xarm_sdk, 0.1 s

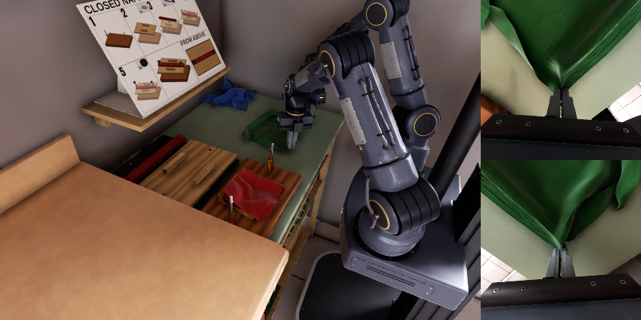R 413 -347 41, -1 -6 -100, 78 -63 3, 2. L 409 -112 41, 1 0 -100, -79 -61 -1, 2. Base. Camera 161 797 680, 35 -71 -61, -89 -45 1
right.set_servo_cartesian([412.7, -347.1, 41.0, 178.1, 2.8, 51.1])
right.set_gripper_position(15)
left.set_servo_cartesian([409.3, -111.5, 41.0, -179.5, -0.4, -52.6])
left.set_gripper_position(17)
base.move(0.0, 0.0, 0.0)

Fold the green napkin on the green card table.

right.set_servo_cartesian([413.4, -346.9, 69.0, 176.7, 2.6, 53.5])
right.set_gripper_position(0)
left.set_servo_cartesian([414.8, -113.5, 69.3, -178.5, -0.7, -54.1])
left.set_gripper_position(5)
